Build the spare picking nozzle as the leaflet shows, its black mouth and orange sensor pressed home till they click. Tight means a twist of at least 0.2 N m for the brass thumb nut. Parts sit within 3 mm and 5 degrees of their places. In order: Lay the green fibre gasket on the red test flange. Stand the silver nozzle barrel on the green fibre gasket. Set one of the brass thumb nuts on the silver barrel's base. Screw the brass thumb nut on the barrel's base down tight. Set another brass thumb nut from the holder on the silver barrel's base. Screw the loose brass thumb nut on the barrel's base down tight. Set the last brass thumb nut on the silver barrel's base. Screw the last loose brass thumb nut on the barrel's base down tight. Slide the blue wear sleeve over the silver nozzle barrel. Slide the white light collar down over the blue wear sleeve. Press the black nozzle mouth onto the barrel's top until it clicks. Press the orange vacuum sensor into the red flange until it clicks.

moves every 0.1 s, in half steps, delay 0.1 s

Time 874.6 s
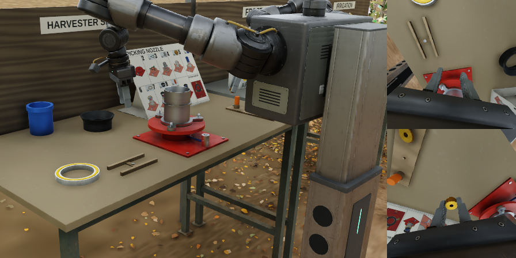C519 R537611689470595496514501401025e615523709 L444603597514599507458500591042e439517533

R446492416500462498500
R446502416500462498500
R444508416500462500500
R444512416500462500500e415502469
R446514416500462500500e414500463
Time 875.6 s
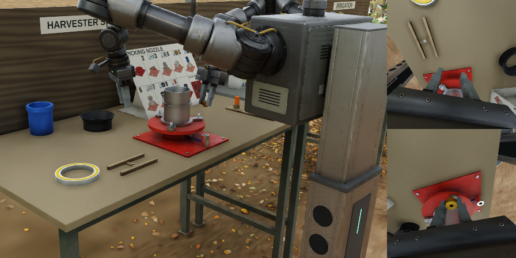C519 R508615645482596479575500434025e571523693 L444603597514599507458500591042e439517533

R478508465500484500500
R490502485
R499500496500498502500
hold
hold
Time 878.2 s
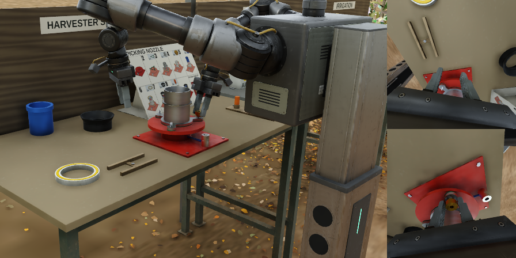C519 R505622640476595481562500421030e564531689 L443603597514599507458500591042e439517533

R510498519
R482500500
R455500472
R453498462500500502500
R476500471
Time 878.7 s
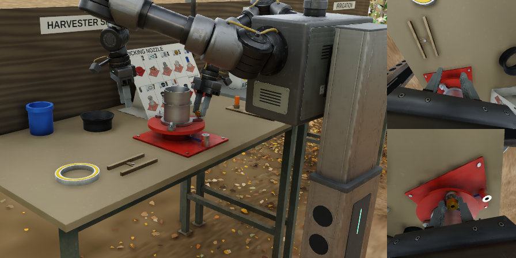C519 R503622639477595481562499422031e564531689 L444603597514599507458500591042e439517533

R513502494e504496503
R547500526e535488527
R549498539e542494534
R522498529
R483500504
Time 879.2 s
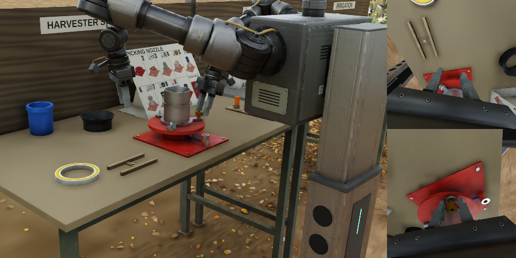C519 R508622642476595481562500422030e566530691 L444603597514599507458500591042e439517533

R451502475
R453500462
R476500471
R515500496
R547500526e535494529
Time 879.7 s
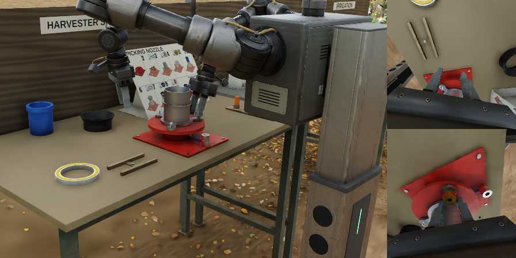C519 R501622636476595481562500422030e561531687 L443603597514599507458500591042e439517533

R547500538e542492534
R522500529
R483500504
R453500474
R453500462
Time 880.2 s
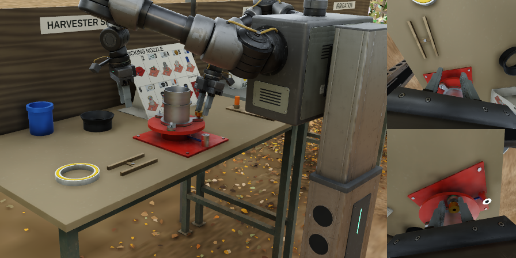C519 R505622642476595480562499422031e566531691 L444603597514599507458500591042e439517533

R476500471
R515500496
R547500526
R547500538e542492534
R524500529
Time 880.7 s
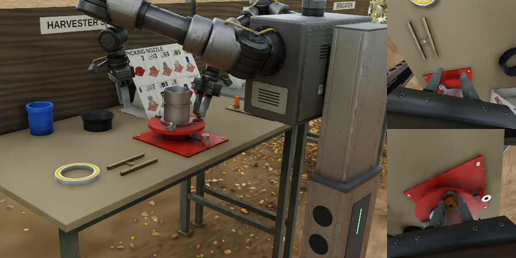C519 R506622640476595481562500421031e564531690 L443603597514599507458500591042e439517533

R485498504
R451500473
R451502461
R476500471
R515500496
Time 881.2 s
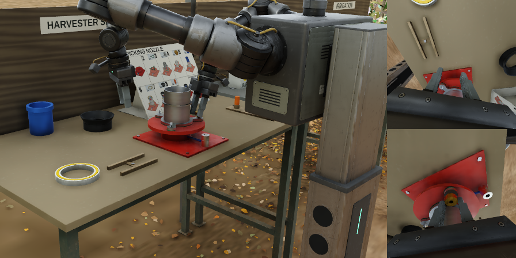C519 R500622637476595481562500422030e562531687 L443603597514599507458500591042e439517533

R547500524
R547500538
R524500531
R485500504e493494493
R453500474
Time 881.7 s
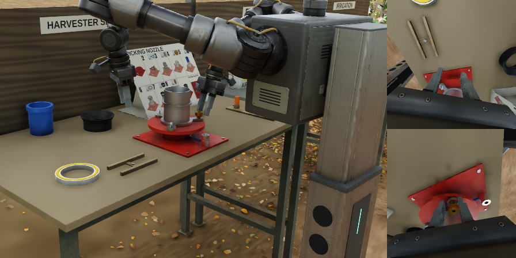C519 R507622643475595481562500421030e568531692 L444603597514599507458500591042e439517533

R453500460
R476500471
R513500496
R547500526
R547500538
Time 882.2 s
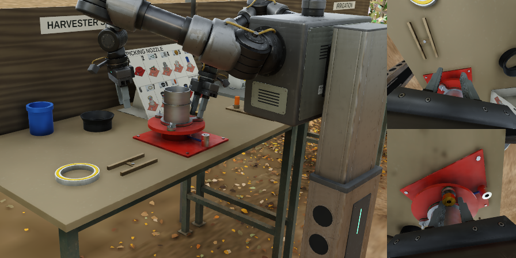C519 R502622638476595481562500421031e562531687 L443603597514599507458500591042e439517533

R522500529
R485498504
R453500474e460500467
R453500462e457498462
R476500471
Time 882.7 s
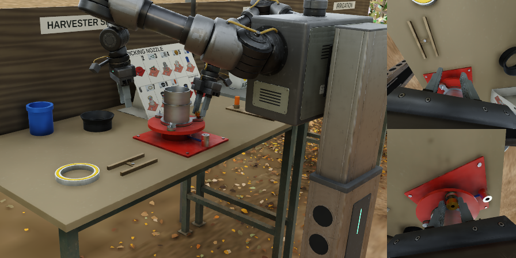C519 R502622639476595480562499422031e564532690 L444603597514599507458500591042e439517533

R515500496
R547500526
R552500535
R534500519
hold
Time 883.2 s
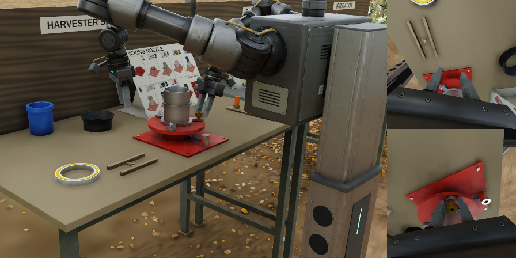C519 R508623642475595481562500421030e566531691 L444603597514599507458500591042e439517533

hold
hold
R493500505
R485500508
R465500489
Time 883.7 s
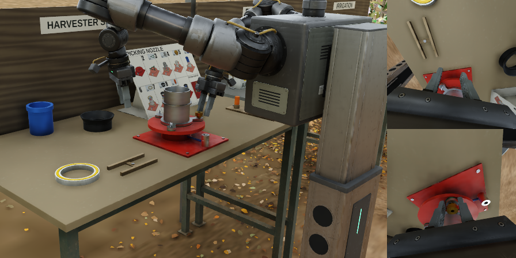C519 R507623642476595481562500421030e567531692 L444603597514599507458500591042e439517533

R450500465e455498462
R462498465
R492500481
R531500510
R554500535
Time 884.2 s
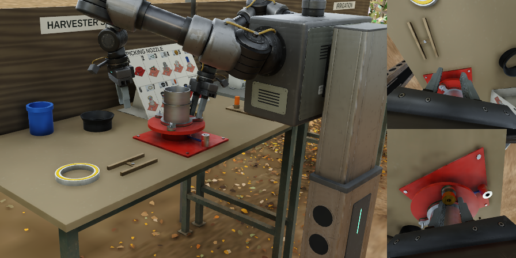C519 R501623637476595481562500422031e561531687 L443603597514599507458500591042e439517533

R539500537
R507500521
R467500490
R448500463
R461500463
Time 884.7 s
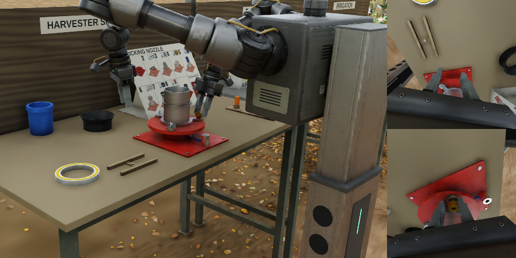C519 R504623640476595480562499422031e565532691 L444602597514599507458500591042e439517533

R494500481
R533500512e522488517
R552498535
R538500535
R505500521
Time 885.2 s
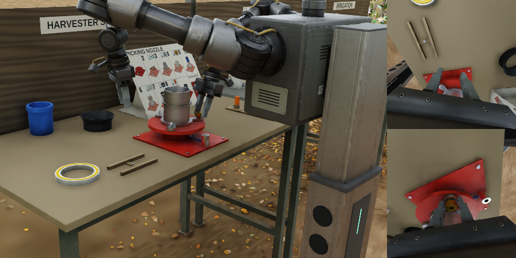C519 R507623641476595481562500421030e565531690 L444603597514599507458500591042e439517533

R467500490
R448500463
R460500465
R494500481
R533500510
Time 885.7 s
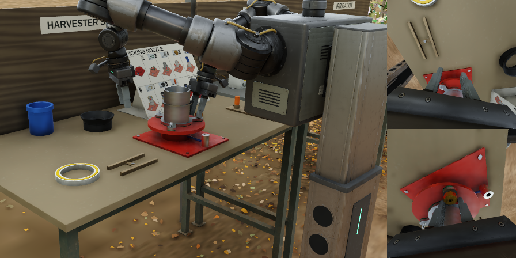C519 R500623637476595481562500422030e561532687 L443603597514599507458500591042e439517533

R554500535
R539500537
R507500521
R467500490e475494479
R448500463
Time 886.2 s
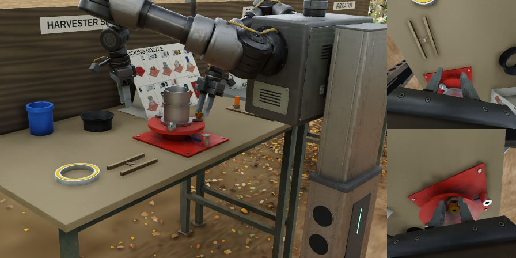C519 R507623643476595480562500422031e567532692 L444602597514599507458500591042e439517533

R459500462
R491502479
R531500510
R550498533
R529500522
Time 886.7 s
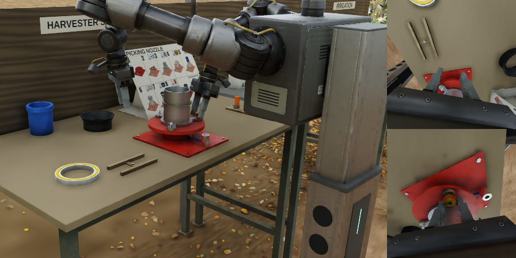C519 R504623639476595481562500421031e562532688 L443603597514599507457500591042e439517533

R494500499500500498469
R479498489
hold
hold
R493500495498502502500
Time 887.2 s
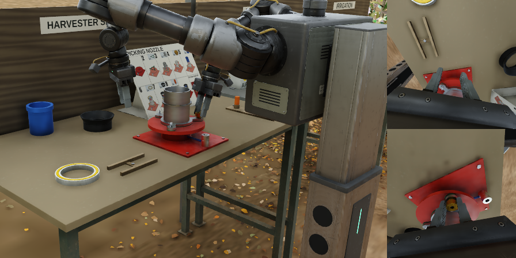C519 R505623640477596482562500421025e564532690 L444603597514599507458500591042e439517533

R493500495498516502500
R491500495500530502500
R493500495500538502500e495498495
R492500497500540502500e493496493
R492500497498540502500e493498493
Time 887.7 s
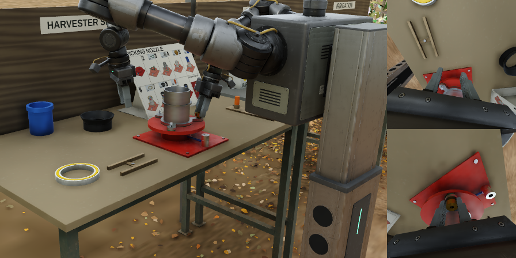C519 R505623640473595487545500411025e563532689 L444603597514599507458500591042e439517533

R492500497498542502500e489502491
R492500499500542502500
R494500499500540502500
R496500499500526502500
R498500500500512502500
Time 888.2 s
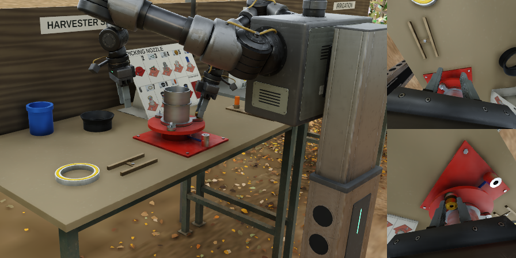C519 R504623640470595496514500401026e560531686 L444603597514599507458500591042e439517533

hold
hold
R500500500500502500512
hold
hold
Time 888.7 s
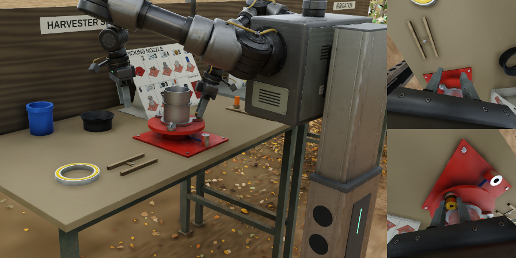C519 R504623640470595497511500401033e560532686 L444603597514599507458500591042e439517533

hold
R502496500 L501500504
R506482503 L503496521
R513470508500496500500 L507492541
R532468530500480498500 L513486568500498498500
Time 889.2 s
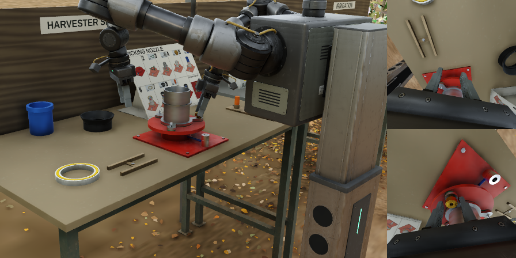C519 R504621640469595497511500401038e560530686 L444602600514599507458500591042e439517535

R551474555501460496504 L518482593503500496500
R563482573501448496500e591482562 L522480608503500496500
R566484579501444496500e595482557 L526480612503500496500
R568484579501442496500e595484549 L530482611503500496500
R569484578503442496500e588484538 L532484607503500496500
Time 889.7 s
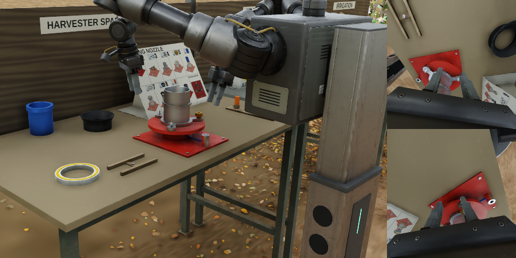C519 R519615656476596486549500413042e579525698 L449598626518598508457500590042e444515556

R568484579504442497500 L541486604503500496500
R568484581504442497500 L549494601503500496500
R568484581503442496500 L561510593503500496500
R568486581504440497500e556474507 L572528582503500496500
R566486581504440497500 L576544568503500496500
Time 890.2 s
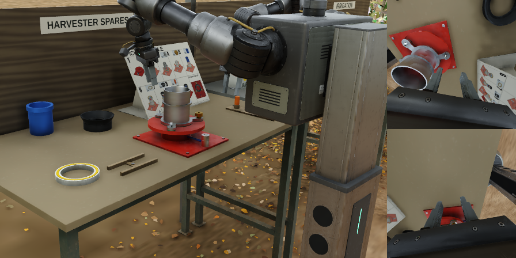C519 R538610678488597479587500450042e601521706 L463597652521597509458501591042e457517582

R566482581506440497500 L577556560504500497500e531538553
R566484581506442499500 L576564554504498497500
R566484583506442499500 L576566548503500496500
R568484585506440499500e532492502 L577570546503500496500
R566484583506442501500e530490500 L575572546503500496500
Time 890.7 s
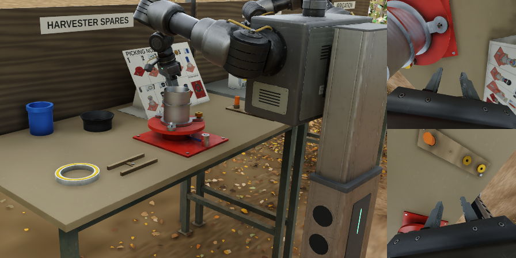C519 R556606700500598481600500502042e612515706 L484613667525596511458500591042e466528597

R561488576504446501500 L571570542503500496500
R555486570504450501500 L566566535503500496500
R541488554504462501500 L549550525
R526494534504476501500 L530532516502500498500
R512496516502488498500 L513516508
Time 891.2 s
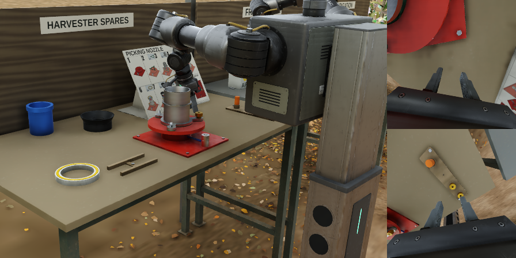C519 R570603717506599485590501543042e619512705 L500630676527595513457500590042e476542607

R503498504
R500500500500498500500
hold
hold
B500500499
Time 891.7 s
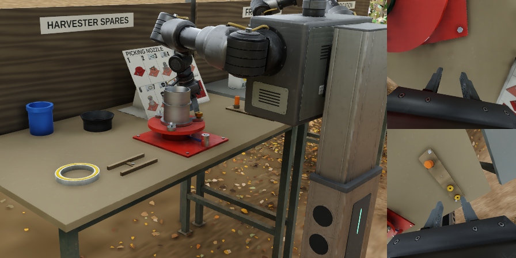C519 R571603719507599486588500547042e619511705 L501631677528595513457500591042e478544608

B501500493
B502500480
L502500500 B503500465
L506500503 B504500452
R506500501 B506500441
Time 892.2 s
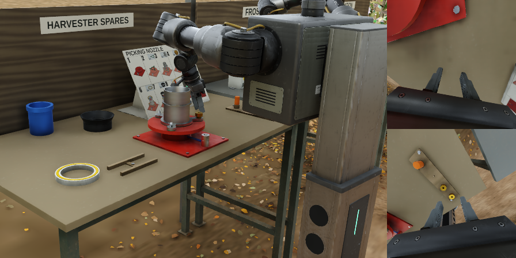C519 R581603720507599485592500540042e626511704 L509631684529595511464500593042e480544614

R506500501500502500500 B507500433
L502500500 B507500427
B507499425
B507499427
B506499431
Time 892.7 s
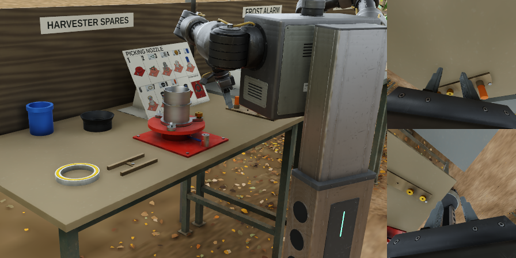C519 R622603720502599484599500514042e659511693 L542631703531595503490500599042e495544643

B506500437
B505500446
L496498499 B504500456
B503500470
R496498499 B502500485
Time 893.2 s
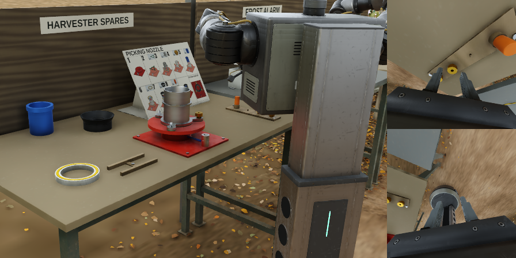C519 R652603712499599484600500494042e685511676 L571631712530595497510500599042e514544664

R494498501 L494500499
hold
hold
R500500498500498500500
hold
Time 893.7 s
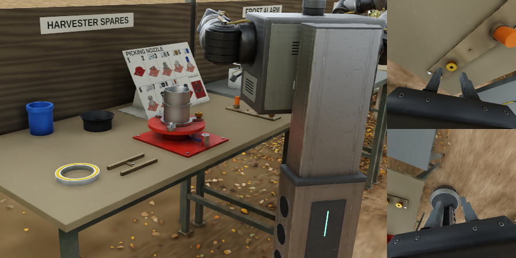C519 R653603711499599484600500492042e687511674 L572631712531595497511500599042e516544666

hold
hold
L498502500
L500510498
L500520498
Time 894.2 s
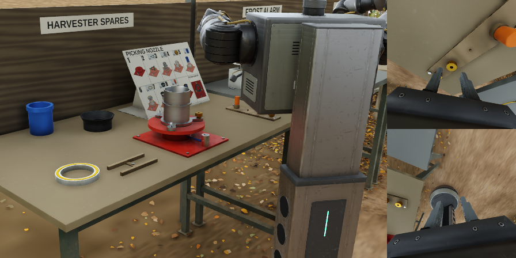C519 R653603711499599484600500493042e687511674 L572631712531595497511500599042e516544666

L500528498
L500530498
L500526498
L500520500
L500510500
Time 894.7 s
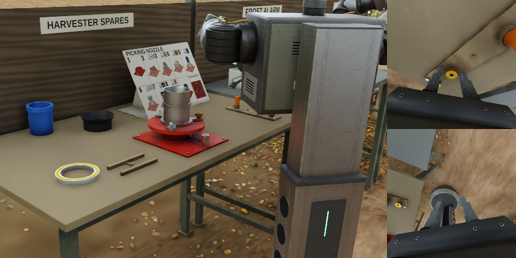C519 R653603711499599484600500493042e687511674 L572638712531595497511500599042e517549666

hold
hold
L500500500500500500460
L500500500500500500460
L500500498500500500460
L500500498500500500463
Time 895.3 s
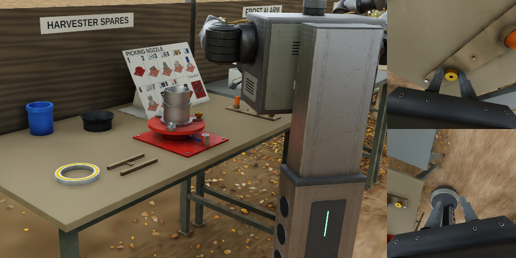C519 R653603711499599484600500493042e687511674 L572639712531595497511500599030e517550666

hold
hold
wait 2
L500484500
L496464499500498500500
L485444494500486500500
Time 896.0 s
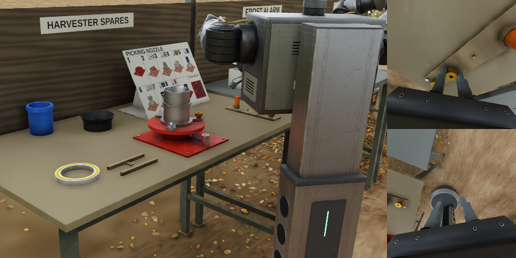C519 R653603711499599484600500493042e687511674 L572637712531595497511500599026e517549666

L470432486500472500500
L456422480500462498500
L448416479500454498500e410454482
L445416477498450500500e418450477
L445414477498450500500e429450475
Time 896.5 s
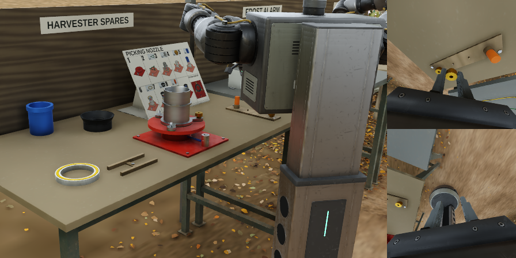C519 R653603711499599484600500493042e687511674 L562618708530595507480499598026e499539664

L447416475498450500500e433454471
L445414477500448500500e443450470
L443416476500448500500e450446467
L443416476498450500500e459430462
L449422477498454500500e468432464
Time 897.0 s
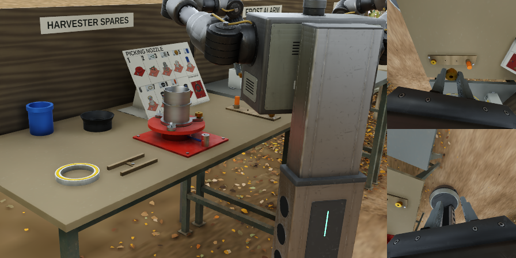C519 R653603711499599484600500493042e687511674 L548595702524595520437499578026e481525656

L454430480498458500500e477432463
L466450483498468500500e486442468
L477466489500480500500e493460477
L489484494500490500500
hold
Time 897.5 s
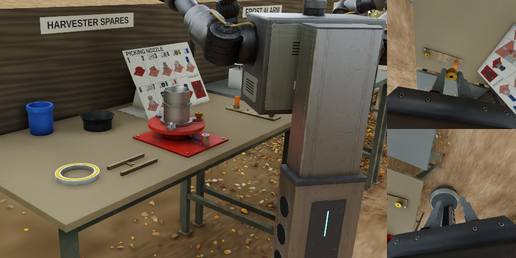C519 R653603711499599484600500493042e687511674 L538581697518595526418500557026e475510647

L500500502
hold
hold
hold
B499500503
B497500511
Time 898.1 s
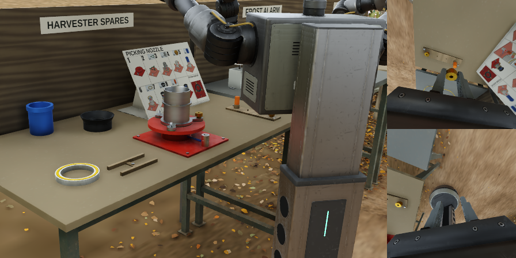C519 R653603711499599484600500493042e687511674 L538581698517595526417500556026e475509647

B493500524
R496498497 L496498497 B489500537
R494496497 B485499549
L495496493 B482499558
R496498497 L497498496 B480499565
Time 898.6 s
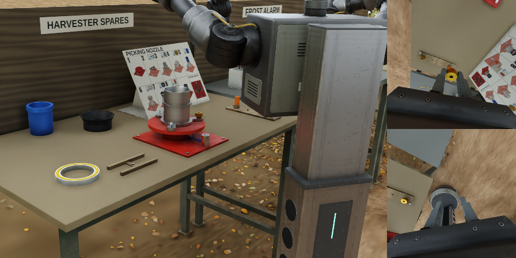C519 R639603713500599484600500503042e677511680 L526581688514595527412500547026e468509631

B478499570
B477498575
L500498498 B476498578
R498498498 B476498578
B477498573
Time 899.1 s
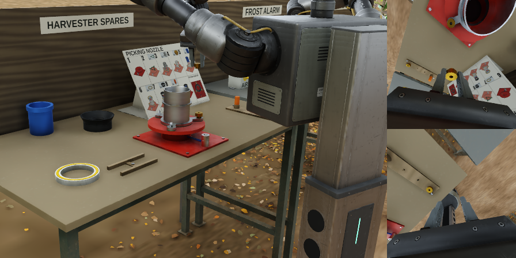C519 R602603711505599484595500530042e647511689 L499581657507595530402500522026e459509586

B479498569
L504500503 B481499562
R504502503 B483499553
B486499544
R502500502 L502500502 B490499534
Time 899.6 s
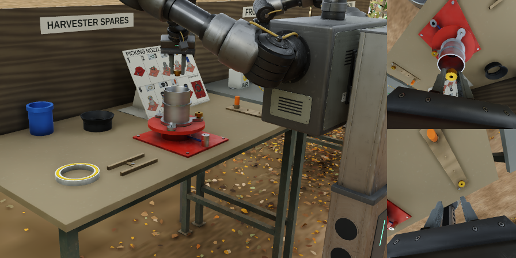C519 R569603700509599486585500552042e618511690 L483581622499595531400500498026e462509544

R502500502 B494499521
hold
R503502504 L501500506
hold
hold
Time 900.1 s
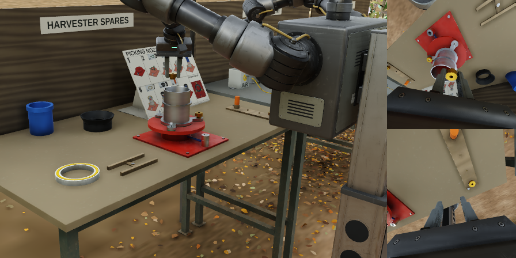C519 R561603696509599487581500558042e611511689 L481581612497595531400500491026e465509533

hold
hold
hold
hold
hold
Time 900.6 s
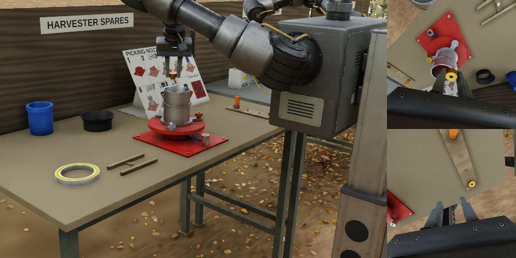C519 R561603696509599487581500558042e611511689 L481581612497595531400500491026e465509533

hold
hold
L500514498 B500500500
L500534498
L498558500
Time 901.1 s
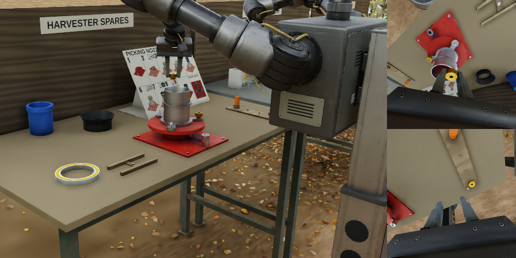C519 R562603696509599487581500558042e611511689 L481582612497595531400500491026e464510533

L498574500
L498588498
L499592496e487556510
L499588496500498500500e491550511
L500578498
